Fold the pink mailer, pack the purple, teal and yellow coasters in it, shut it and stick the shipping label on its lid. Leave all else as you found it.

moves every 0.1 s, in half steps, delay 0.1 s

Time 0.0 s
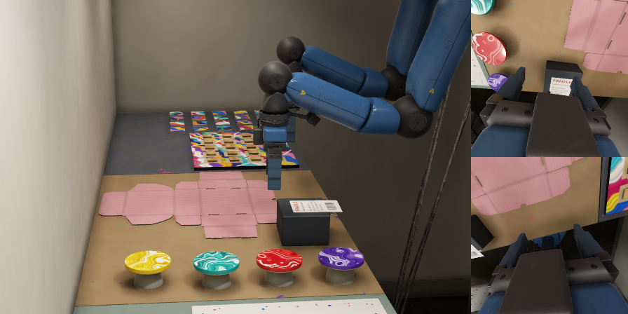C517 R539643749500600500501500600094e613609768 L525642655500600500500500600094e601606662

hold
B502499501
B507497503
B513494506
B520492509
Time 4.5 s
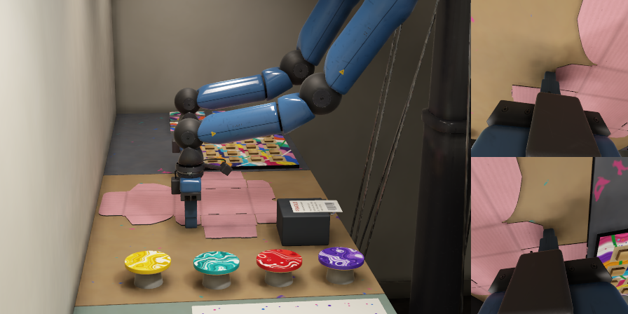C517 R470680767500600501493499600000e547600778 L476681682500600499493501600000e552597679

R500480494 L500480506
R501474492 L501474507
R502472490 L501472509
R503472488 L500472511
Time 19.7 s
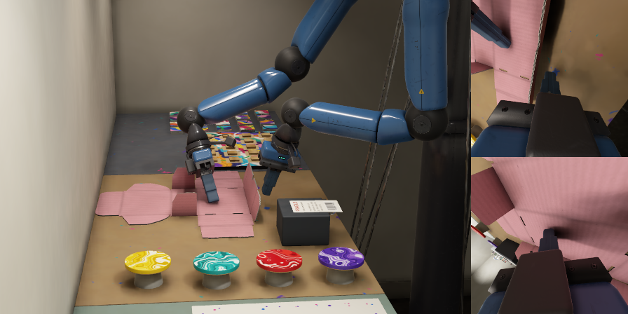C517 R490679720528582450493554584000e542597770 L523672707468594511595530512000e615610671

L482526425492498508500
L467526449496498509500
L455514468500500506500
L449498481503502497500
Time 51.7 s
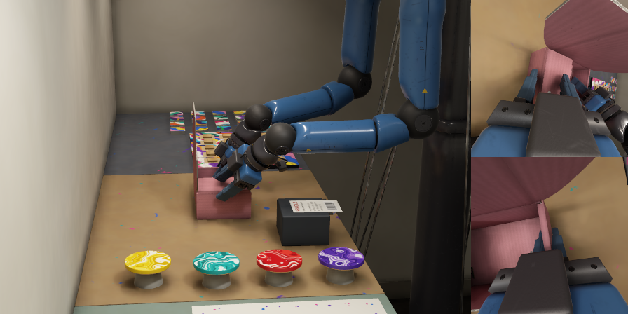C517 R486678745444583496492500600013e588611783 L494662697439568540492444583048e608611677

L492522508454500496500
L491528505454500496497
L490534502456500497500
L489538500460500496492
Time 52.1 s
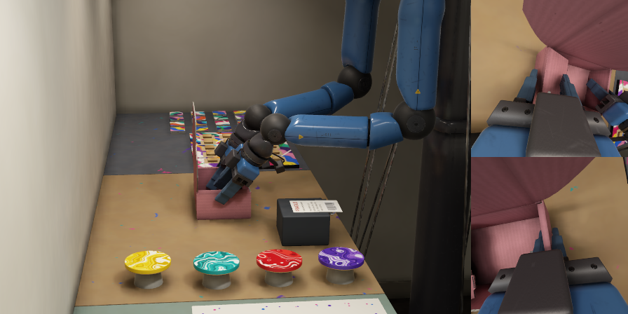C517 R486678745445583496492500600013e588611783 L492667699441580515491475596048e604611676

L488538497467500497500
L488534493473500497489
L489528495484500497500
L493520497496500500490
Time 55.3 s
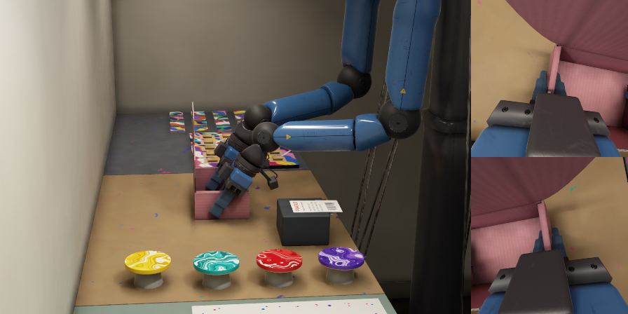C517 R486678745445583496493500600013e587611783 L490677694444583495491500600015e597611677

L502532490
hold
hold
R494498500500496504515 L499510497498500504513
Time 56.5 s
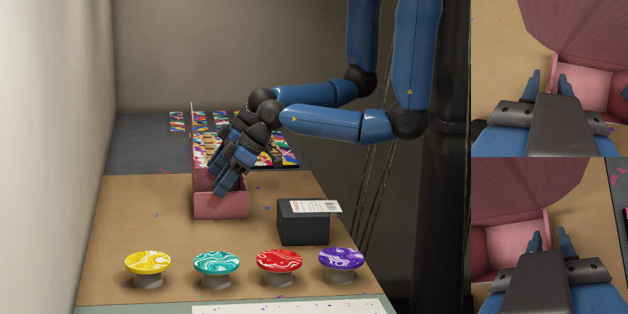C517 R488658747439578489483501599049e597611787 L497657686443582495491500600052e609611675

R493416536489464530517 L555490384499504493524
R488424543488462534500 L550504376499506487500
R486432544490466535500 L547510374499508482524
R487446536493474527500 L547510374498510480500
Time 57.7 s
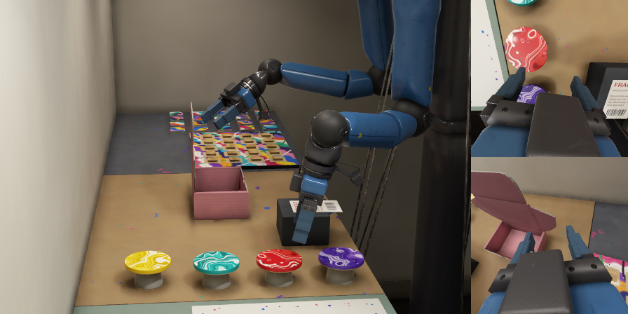C517 R485636759427553457449500586066e608609784 L544660620480598501512501599094e605611682

L611506462499510482500
L585514473498506488500
L557520483
L529514493
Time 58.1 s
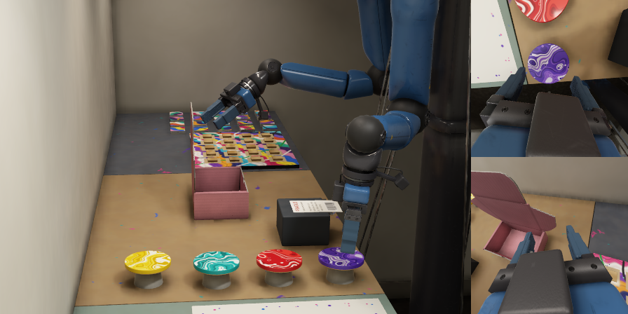C517 R485636759427553457450500586066e608609784 L565662612491600501517500599094e604611684

hold
L500500500
hold
hold
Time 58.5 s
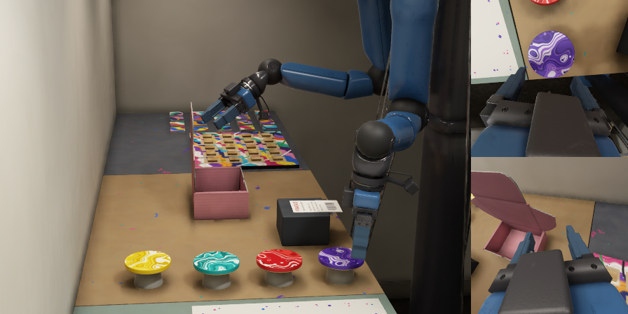C517 R485636759427553457450500586066e608609784 L567663612491600501517500599094e604611684

hold
R502498501
R504498502 L503500499
R502500501
hold
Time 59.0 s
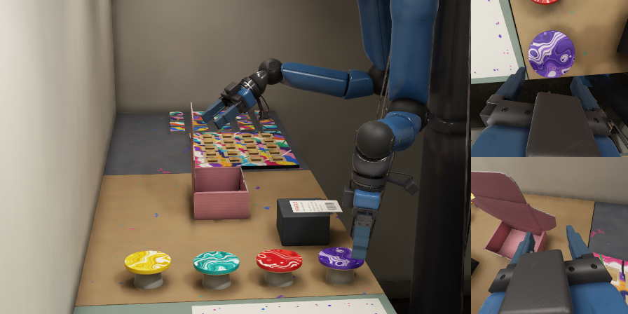C517 R485636759427553457450500586066e609609783 L568663612491600501517500599094e604611684

hold
L498518499
L496534498
L492534499
L488524502
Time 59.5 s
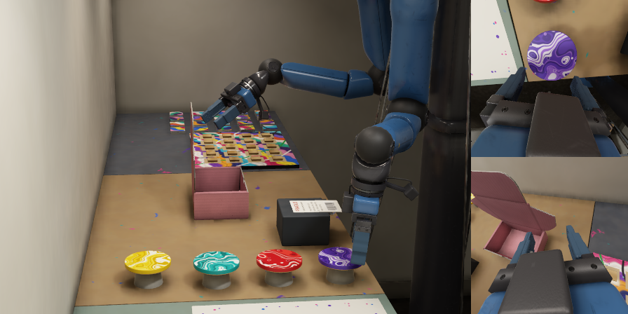C517 R485636759427553457450500586066e608609784 L567668611491600501517500599094e604611684

L488512503
L488504503500500500489
L488500502
hold
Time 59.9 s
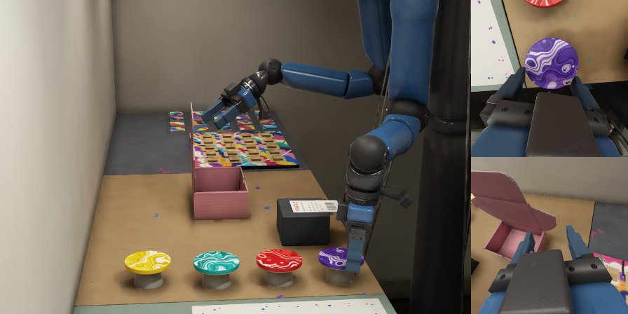C517 R485636759427553457450500586066e608609783 L564671612492600501517500599094e604611683

hold
L500500500
hold
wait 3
L497468503
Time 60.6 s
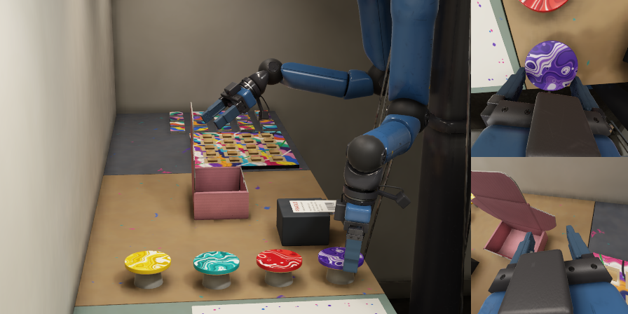C517 R485636759427553457450500586066e608609784 L564670612492600501517500599092e604611683

L485440505
L443444513
L398464526502498501500
L380482543502494501500
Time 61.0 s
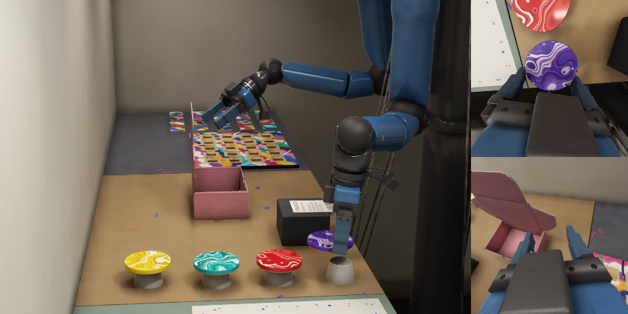C517 R486635759427553457450500586066e608609784 L552660615492600501516500599092e603611679

L379494560500492500500
L387496578500492500500
L398494592501490503500
L410494601501490503500
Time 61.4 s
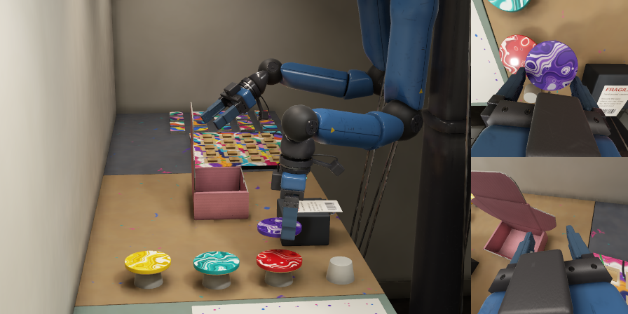C517 R485636759427553457450500586066e608609783 L527659631492600500509501600092e598611675

L418494607501490503500
L433494617501488503500
L449492626502488501500
L460492631502490501500
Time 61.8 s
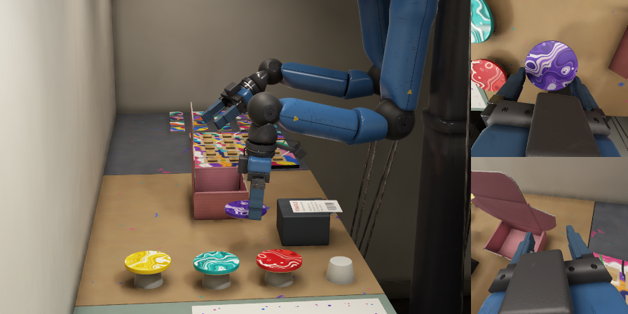C517 R485636759427553457450500586066e608609784 L512657657492600499501501600092e594611675

L465494630502490501500
L470496633502490501500
L474498634502490501500
L477500636502492501500
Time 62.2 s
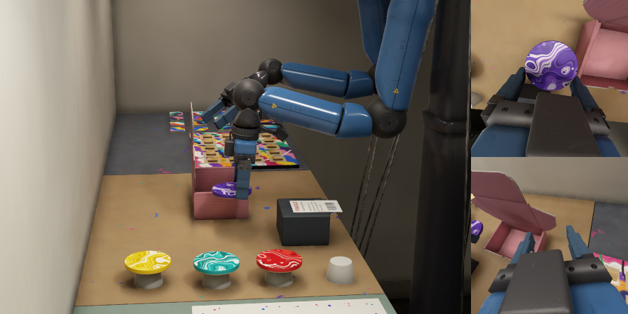C517 R485636759427553457450500586066e608609784 L504657689492600498493501600092e588610678

L480502635502494501500
L483506627
L484512615
L487520588
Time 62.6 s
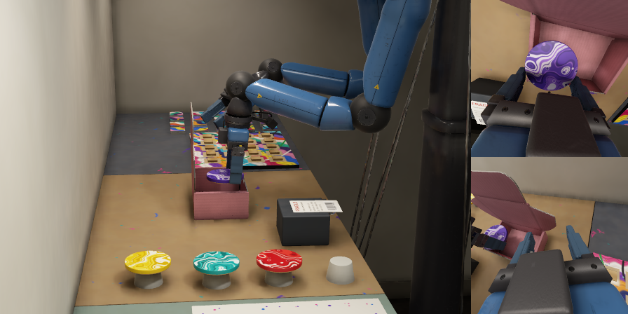C517 R485636759427553457450500586066e608609784 L501658713492600498491501600092e580608685

L489526558
L495518528
L499506508
L500500500
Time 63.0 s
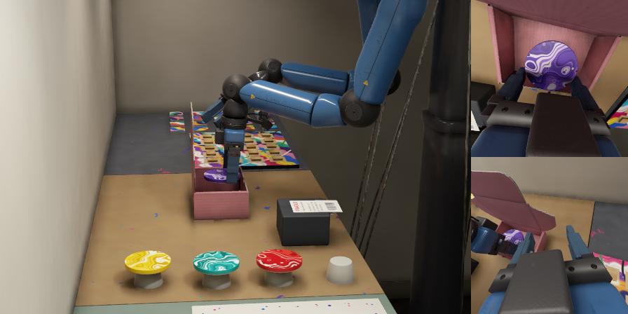C517 R485636759427553457450500586066e608609784 L500662721492600499491500600092e577607688

hold
L500500500
L498512499
L496528498
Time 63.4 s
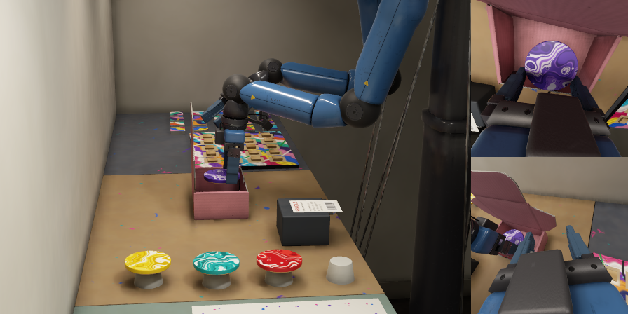C517 R485636759427553457450500586066e608609784 L499664721492600499491500600092e577607688

L496542498
L494550498499500502500
L494554498
L494552498
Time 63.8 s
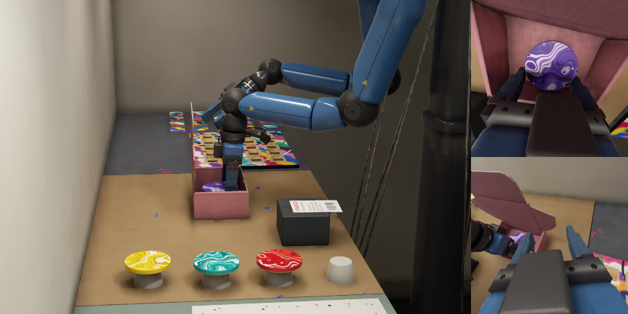C517 R485636759427553457450500586066e608609784 L498676720491600499491501600092e576607688

L496536498
L500518500500500500510
L500506500
L500502500
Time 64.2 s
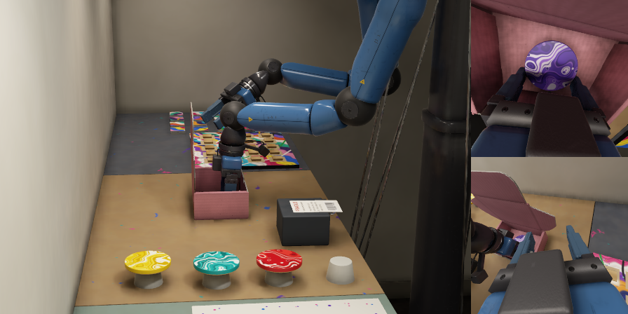C517 R485636759427553457450500586066e608609784 L498680720492600499491501600092e574606689

hold
hold
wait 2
L504498500
L508486501
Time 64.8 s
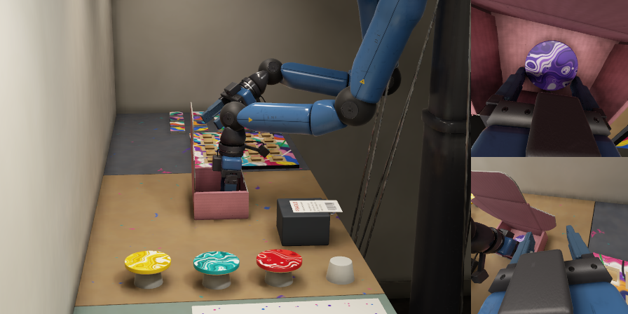C517 R485636759427553457450500586066e608609784 L498679720492600499491501600094e575606689

L513442501
L514398493
L515398459
L514422421
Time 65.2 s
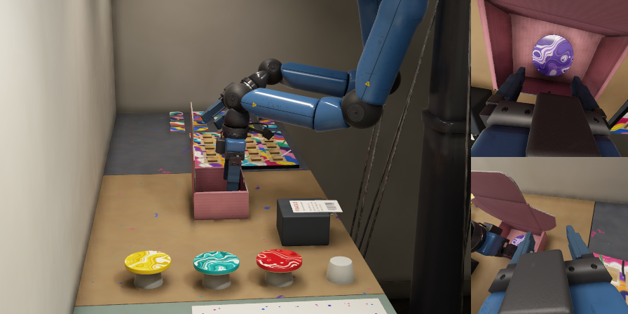C517 R485636759427553457450500586066e608609783 L501662717491600499491500600094e579608686

L513456393
L509484376
L508498369
L508500369
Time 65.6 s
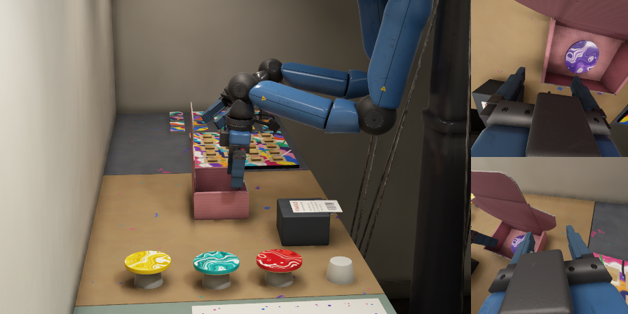C517 R485636759427553457450500586066e608609783 L503657691491600499491500600094e586610679

L505502370
L501504368
L500506367
L497506368500500500500
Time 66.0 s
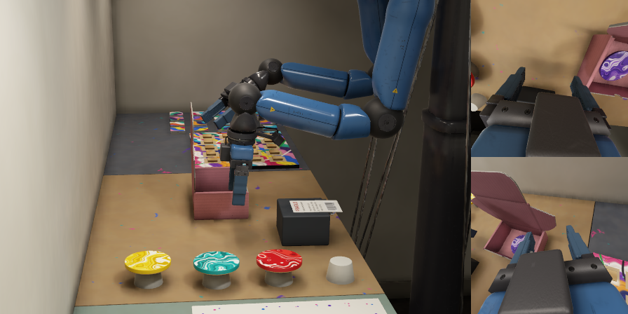C517 R485636759427553457450500586066e608609784 L504657663491600499491500600094e587610675

L497508368
L498508367
L498508367
L497508368
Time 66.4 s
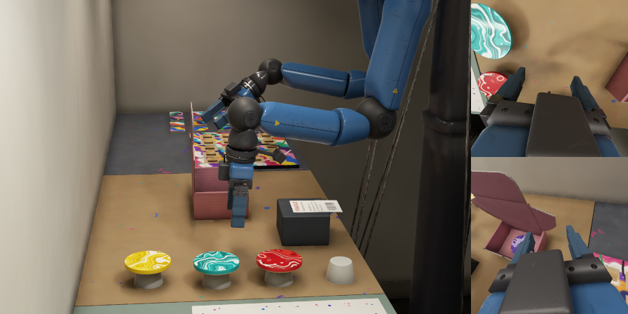C517 R485636759427553457450500586066e608609784 L503659634491600500491499600094e581608667

L497508377
L497508388
L499516415
L499522445
